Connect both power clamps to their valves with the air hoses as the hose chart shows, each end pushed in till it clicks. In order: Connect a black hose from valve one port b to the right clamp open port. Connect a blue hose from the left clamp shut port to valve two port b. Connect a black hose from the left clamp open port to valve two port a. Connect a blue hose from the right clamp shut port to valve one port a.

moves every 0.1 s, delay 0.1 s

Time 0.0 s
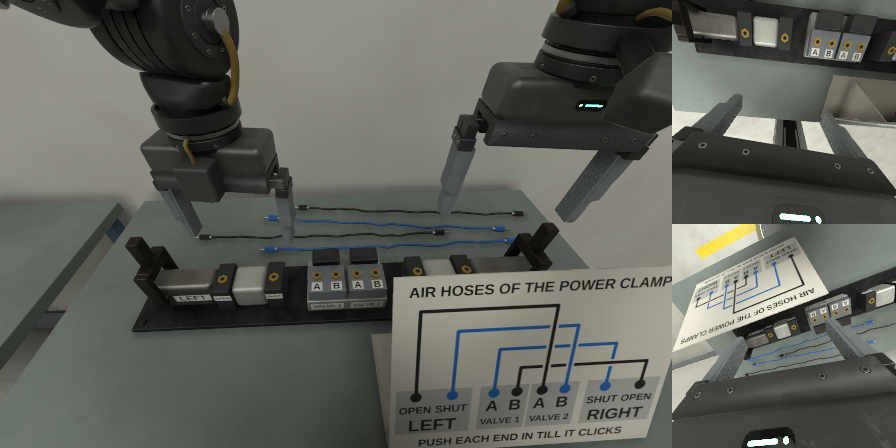C544 R542548306500600500400500509110e601484283 L469564313500600500600500492110e406487304

hold
R500497500 L500497500
R500490500e500491500 L500490500e500491500
R500482500e500482500 L500481500e500482500
R500475499e500476499 L500475499e500476499
R500474499e499475497 L500474499e500476498
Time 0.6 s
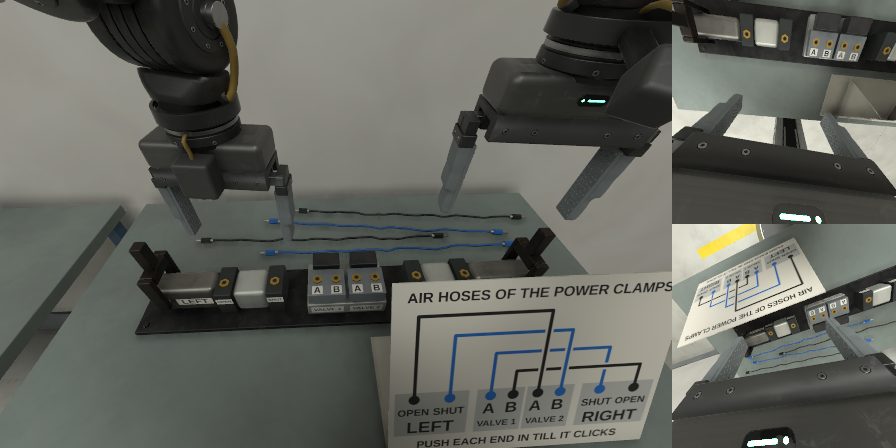C544 R542547306500600500400500509110e601483283 L469563313500600500600500492110e406487304

R500476500e499477499 L500476500e500477499
R500482500e501480503 L500482500e500480502
R500491500e502488504 Le500488503
hold
hold
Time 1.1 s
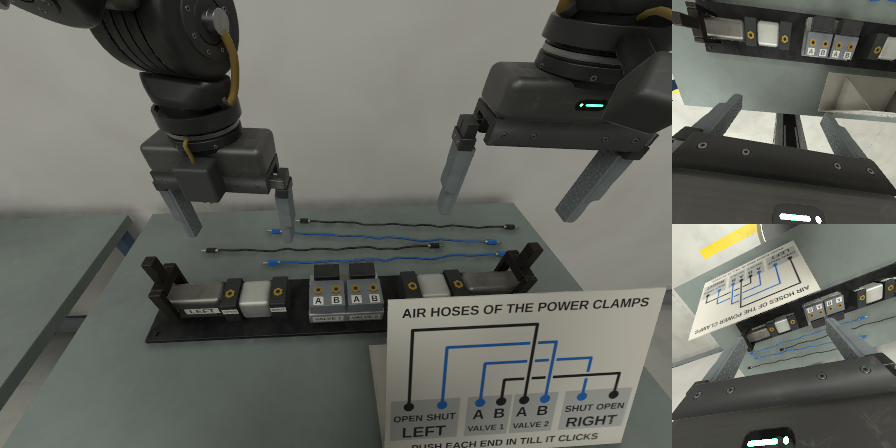C544 R542549306500600500400500509110e601484284 L469564313500600500600500492110e406488305

hold
hold
hold
L500499500 B503500499
B514500498
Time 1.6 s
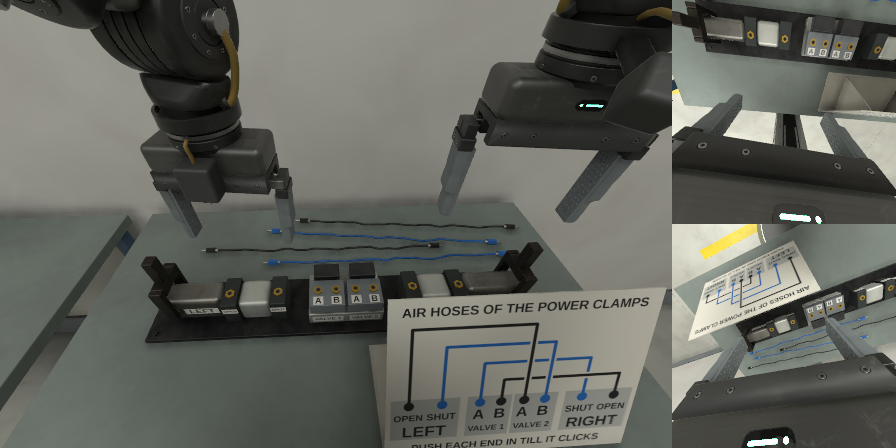C544 R542548306500600500400500509110e601484284 L469564313500600500600500492110e406487305

B529500495
B543500492
B551500491
B555499490
B552499490
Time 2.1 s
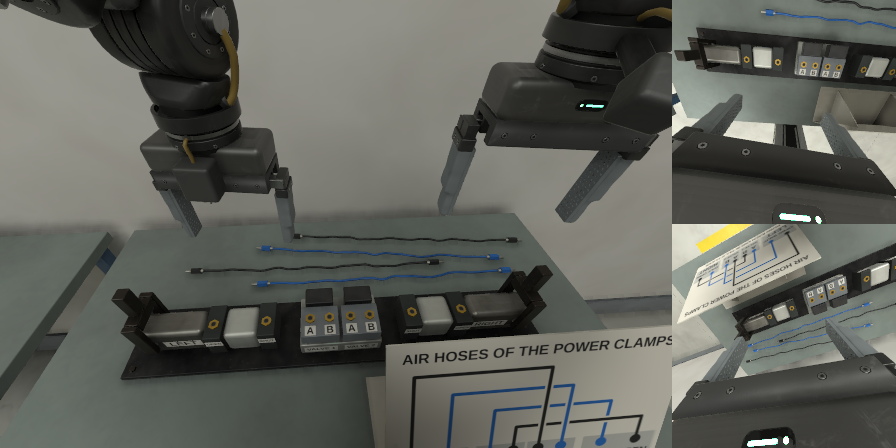C544 R542548306500600500400500509110e601484283 L469564313500600500600500492110e407487304

B543500493
B530500496
B515500497
hold
hold
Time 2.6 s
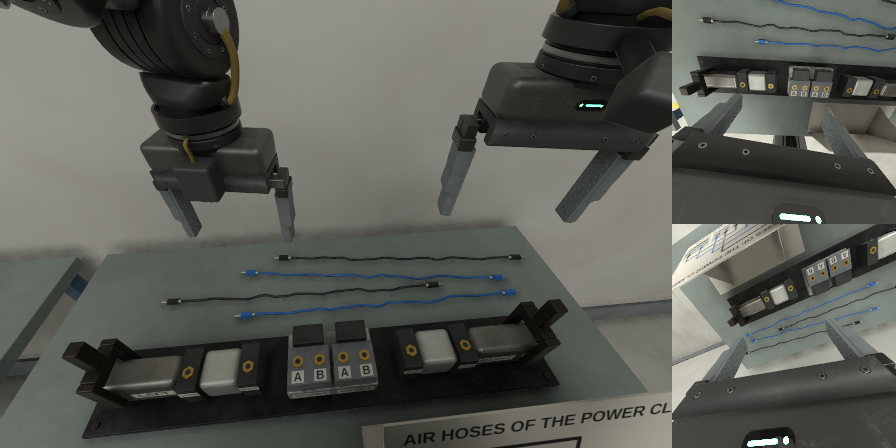C544 R542548306500600500400500509110e601484283 L469564313500600500600500492110e406487304

hold
hold
hold
hold
hold
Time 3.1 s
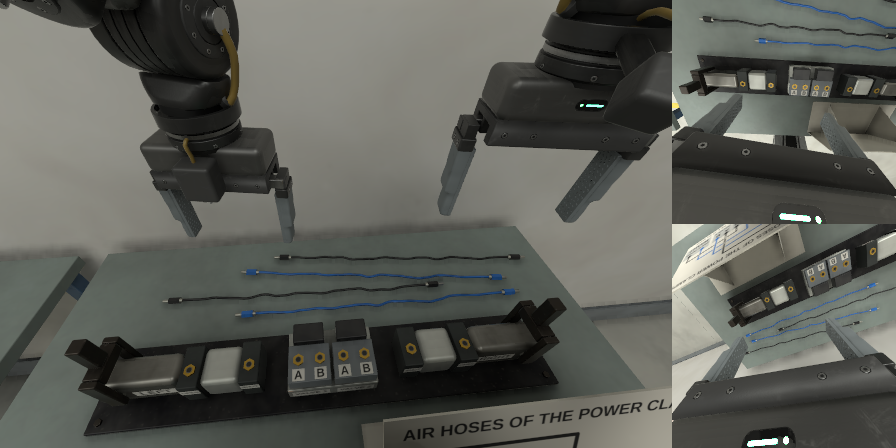C544 R542548306500600500400500509110e601484283 L469564313500600500600500492110e406487304

hold
hold
hold
R503503504e500491488 L500502503
R506505506e500483475 L499504506e501498498
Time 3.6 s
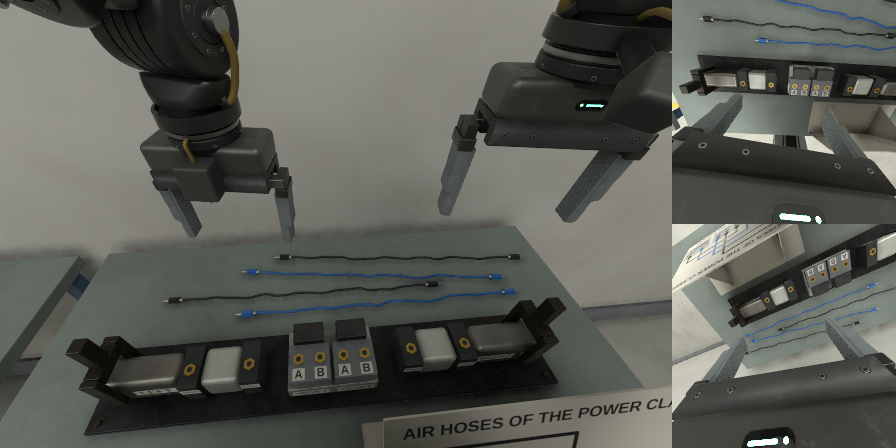C544 R543549307500600500400500509110e601483282 L469564313500600500600500492110e406487304

R511507508500501500500e498479466 L499506508500499500500e501498498
R515509511500503500497e497482469 L499508510500497500497e502500500
R526516521501509500500e504494485 L498515518500491500500e503506508
R535524531501516501494e514509505 L497522527500483500491
R542531538500526501500e520519517 L497526534500472500500
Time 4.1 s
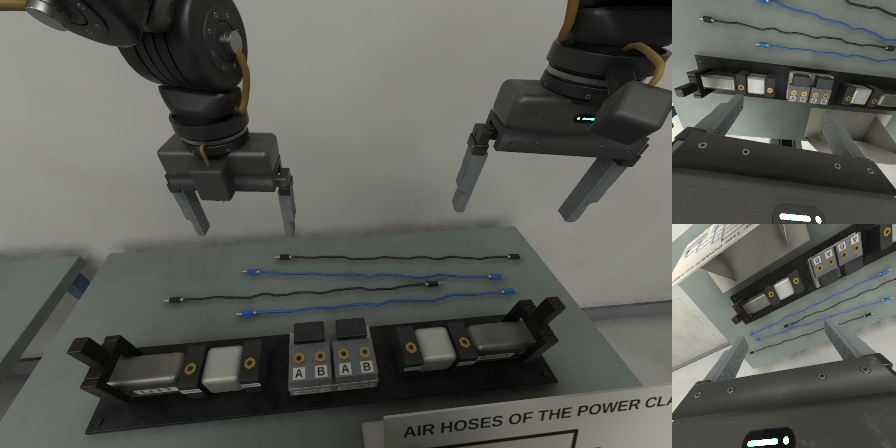C544 R551554314500600500402500517101e601476273 L469569320500600500600500500101e408488306

R544533539500536500492 L498527535500462500492
R542532536500543500500 L497526533500455500500e504519518
R540530532500547499491 L496526529501451500491e507512513
R537529530500548499500 L496525527501449500500e507512512
R537530530501549499490 L497524527501449500490
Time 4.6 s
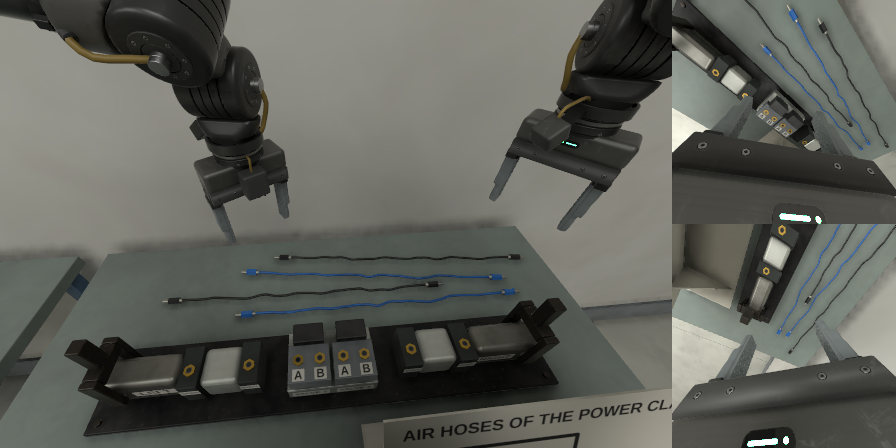C544 R574572333500600499441500581084e612490283 L467584337500600500568500574084e411498316

R535530530501548500500 L498524527501450500500
R534530530501548500490 L497525527501450500489
R532529528501548499500 L497525525501449501500
R531528526501548497490 L497524523501449502490
R529527525502548495500 L498523521501450504500e518512511
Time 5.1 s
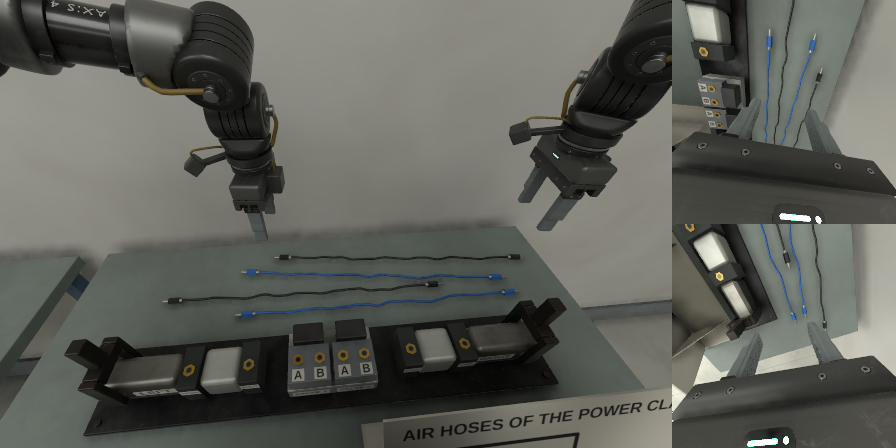C544 R589585346500600500513500599057e616501290 L466595349499600500494500600056e412507322

R528528524503549494490 L498523521502449506491e523507509
R526528523504548494500 L498522521504450507500e524511511
R526527522505547494492 L498522519505450507492e521518513
R524527521506547493500 L498523518506450507500e524514510
R521526520507548493494 L498523517507450507494e526515509
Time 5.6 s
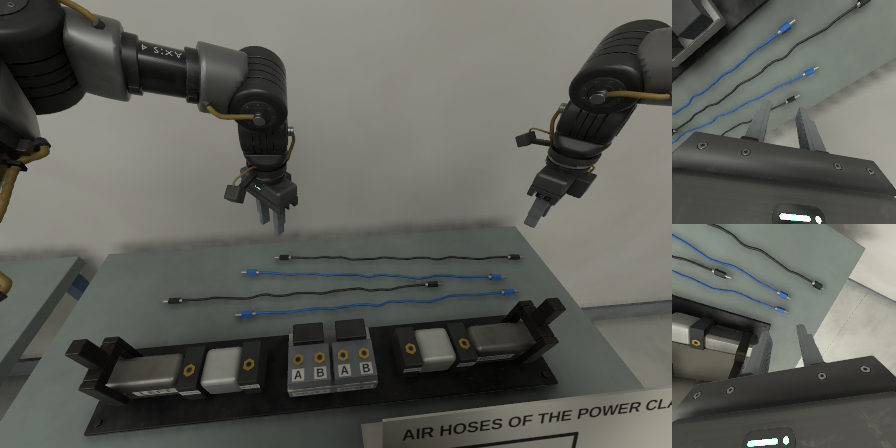C544 R605601359512599501586489549035e615515302 L464608361487599500414489550036e425516330

R520526518508548493500 L498522516508451507500e524518509
R520526517509547494496 L498521515509451507495e525516507
R518525516511546494500 L498521515511451507500e526515506
R517525516512546494500 L499521513512451507500e525518506
R516525514513546493500 L498521512513451507500e526520506
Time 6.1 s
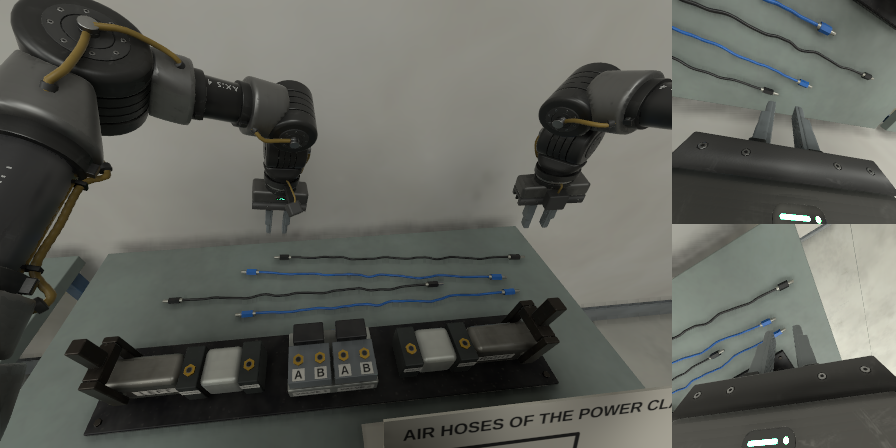C544 R614613367523597502594478475025e612525308 L464618368476597500406477473025e436522333

R514524513514545494500 L498520511514452507500e525521505
R512524512515545494500 L499520510515452508500e525522503
R512525510516545494500 L499521509516453508500e526523502
R512528510517544493500 L499523509518454509500
R512531510518541492500 L499527509518457510500e534532499
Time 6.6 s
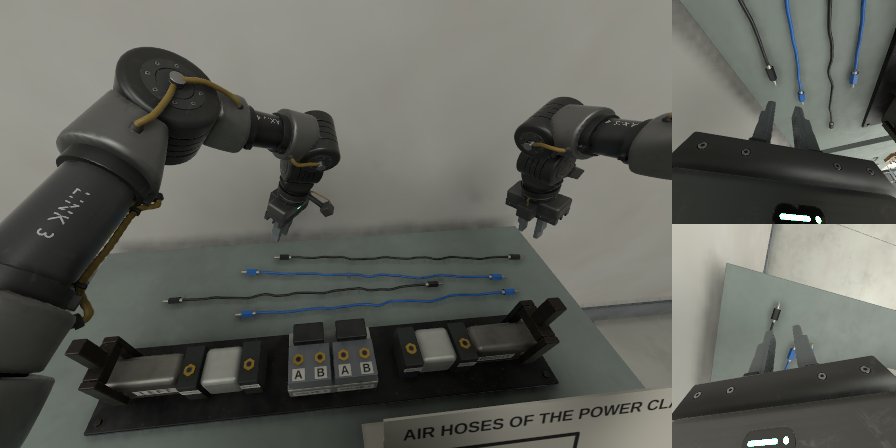C544 R621626373535594503544486411025e608539315 L463629373464593499463485408025e449534335

R511535509514528491500 L499531508514469510500e539536496
R508537508509515490500 L499531507508483510500e539540493
R506532505504506492500 L500526504503494507500e527537494
R502523503 L500519502501499504500e517525496
R500511500 L499510500e506512498
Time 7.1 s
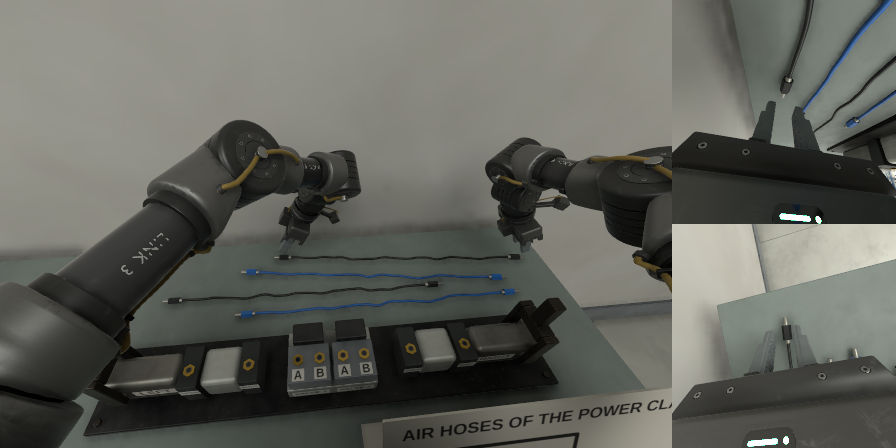C544 R626643377549587504508500400025e599555320 L463643377451587498502499400025e466552333

R499503499
hold
hold
L500500501
hold
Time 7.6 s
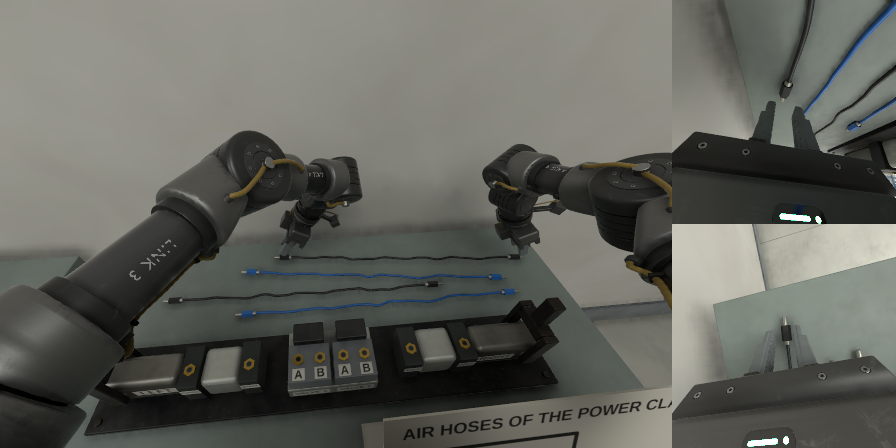C544 R626645377550587504508500400025e599557321 L463645377450587499502500400025e467555333

hold
R500507500 L499507500501501500500
R501515500500500499500 L499515500
R501520500 L499520500500501500500
R501519501 L500519500500501500500
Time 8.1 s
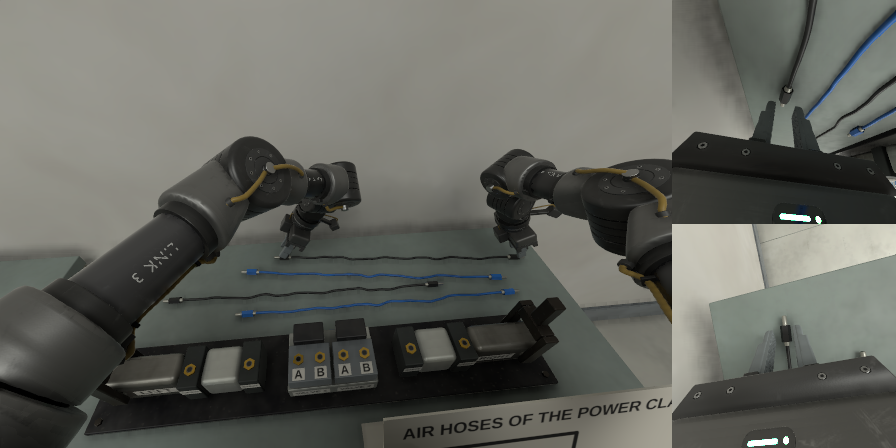C544 R626649377550586504508500400025e597561321 L462649377450587500500500400025e468559333

R501514501 L501515500
R500510499 L500510499
R499505499 L500505499
hold
hold
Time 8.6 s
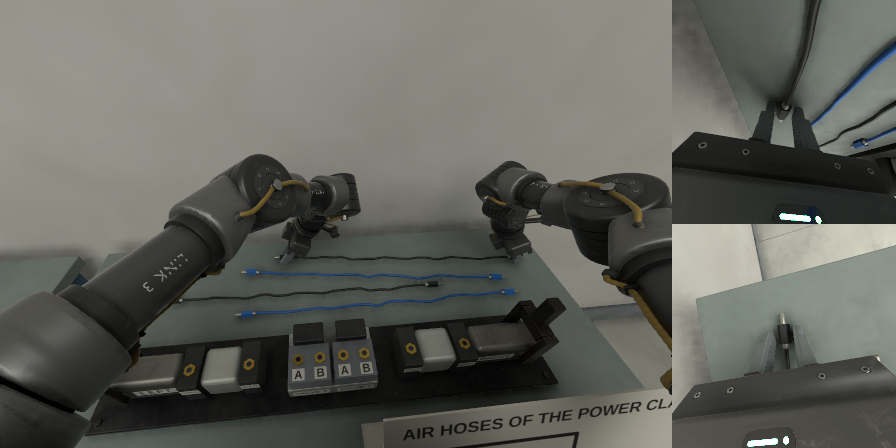C544 R626654377550586504508500400025e595565321 L463654377450587500500500400025e469563332

R500500500501500500475 L500500500500500500475
hold
hold
hold
hold
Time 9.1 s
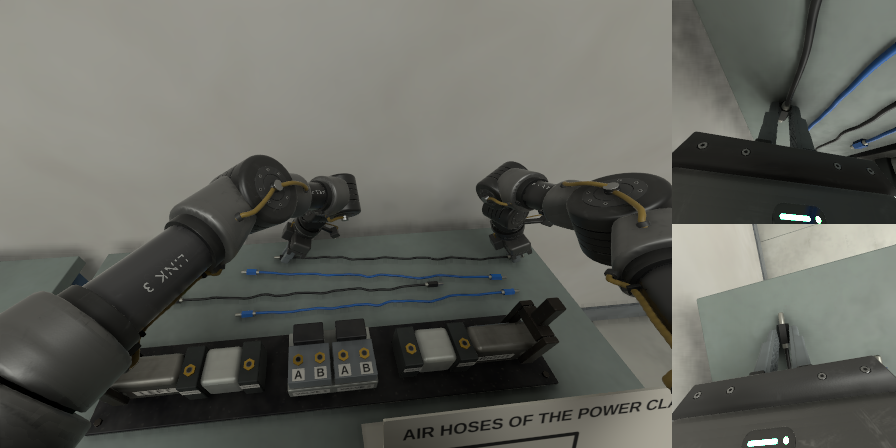C544 R626654377550586505508501400016e596565321 L463654377450587500500500400016e469563332

hold
R500485500499499501500 L500485500499501499500
R500469500497496503500 L500469500498504498500
R498451500494491508500 L501451501495509492500
R495443498490485513500 L502443498492515487500
R492441495487483517500 L503441496489517482500
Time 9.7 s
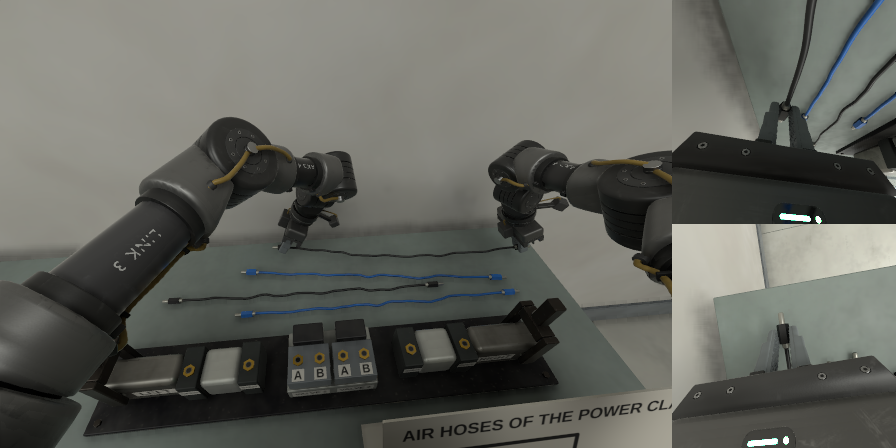C544 R626641377544590504517496402016e600556320 L463641377456590501491496400016e463552334

R489446491484483520500 L504446491488517480500e451444499
R485452487485482520500e490469500 L504452485488517479500e450452495
R482456482487481520500e493465497 L503456479489518479500e449459493
R480459474488480520500e502461491 L503460471490519480500
R477462468489479521500e508462486 L502462463491519480500
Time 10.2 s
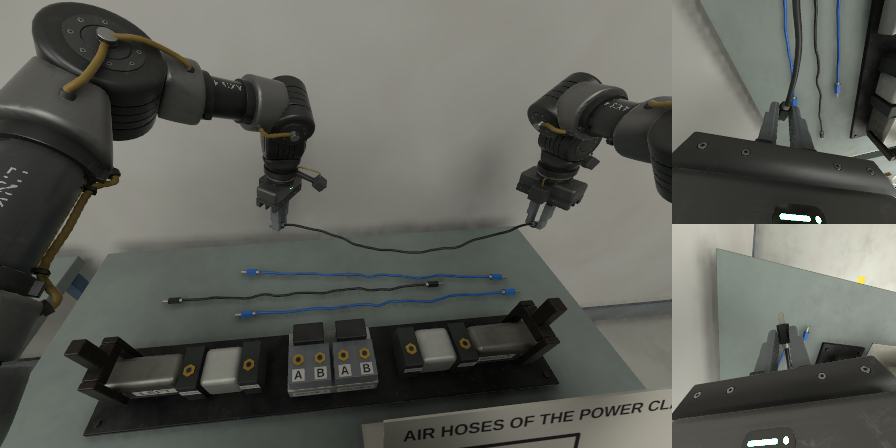C544 R619615371513599490551485415016e601537318 L465615370487599491458487410016e437524333

R474467461490478521500e515460480 L502467455493519480500
R471472456491478521500e520465477 L502472450493519480500
R469478450491479521500e524472475 L502478444492519479500
R466484447490479521500e523479475 L503484439491519478500
R462491445489480521500e519484479 L506491437490518478500
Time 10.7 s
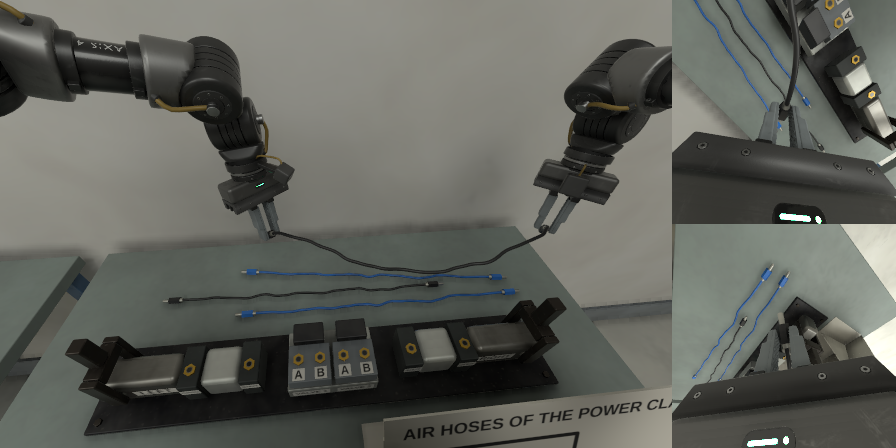C544 R603600347482594472584500446016e612517305 L466600343519595477425499434016e402516324

R458495445488481521500 L511496437489517478500
R452499448486483519500 L520500443486515479500
R448500453484486516500 L529501450484512481500
R445502456481490511500 L536502455481508485500
R446506458479494506500 L538506458479505490500e513535518
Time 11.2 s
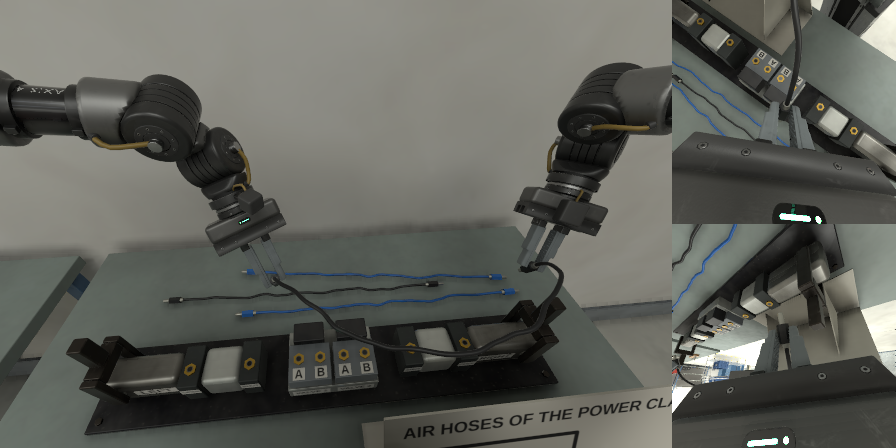C544 R579599322468576444593515468016e615518303 L477600315540577450414513451016e391530324

R452521463478498502500 L537521464478502494500e523541521
R460536469479500500500 L533536470479500496500
R474542479483501499500 L524543480482499498500
R485540488487500499500 L515541488486500499500
R493533494491500499500 L507533493491500499500
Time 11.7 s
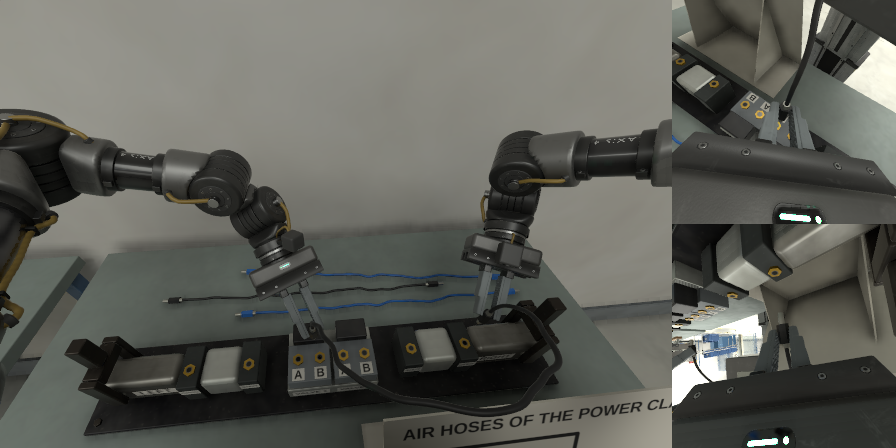C544 R562615308469554422594506466016e607537314 L491615302543554428413502450016e401552332

R497524496494500500500 L502523496495500499500
R499512498 L500512498
L500505499499499500500
hold
hold
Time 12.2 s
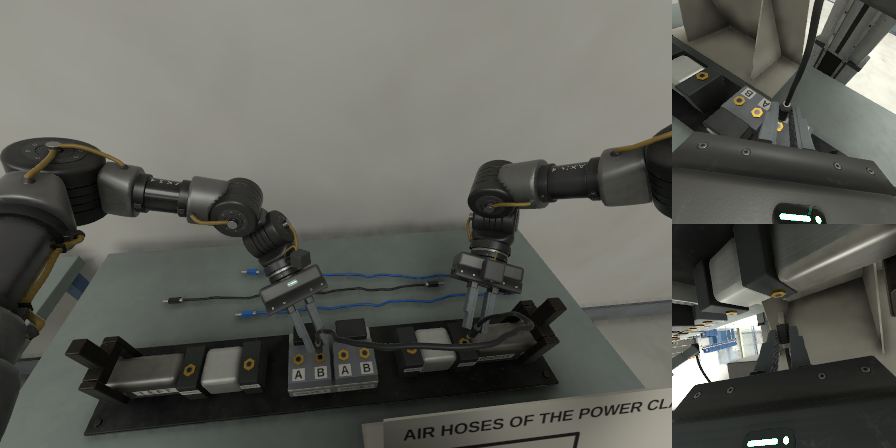C544 R561621308469550419594504466016e604542318 L492622301544550425414500450016e403558333

hold
hold
hold
hold
hold
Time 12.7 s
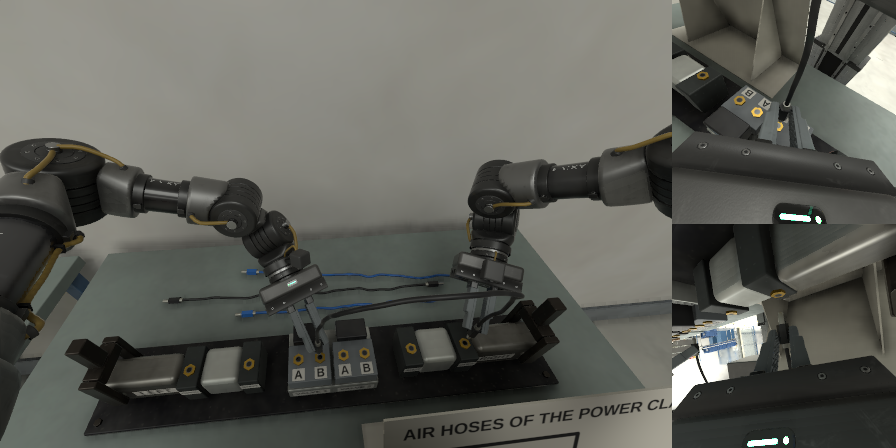C544 R561621308469550419594504466016e604542318 L492622301544550425414500449016e403558333

hold
hold
R500506500499500498500 L500503500
R500511501 L500507500500501499500
R500512501 L499510500
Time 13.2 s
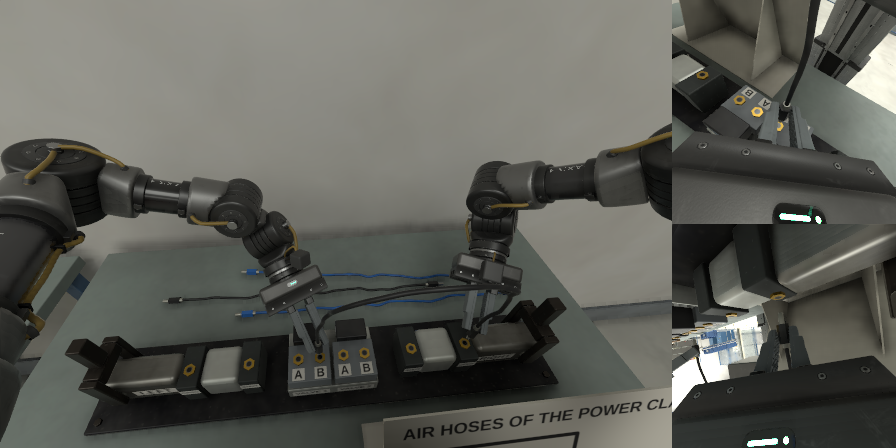C544 R561623308470550419594502466016e603543318 L492623301544550425414500450016e403558333

R501511500500500499500 L499510500
R501510499 L500510499
R500509499 L500509499
R500508500 L500508500
R500508500 L500508500
